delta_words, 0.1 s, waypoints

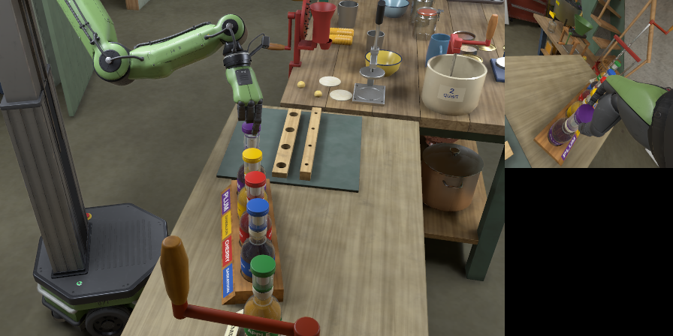R -6 688 1114, 0 100 0, 27 0 -96, 25, tips 15 19 124, 14 74 125, 6 45 63, -10 42 56. Base. Camera 941, 0 59 81, 100 1 0

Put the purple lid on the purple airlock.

R down 4 ccw 1 close 15t501515497i502485497m500500500r500500500
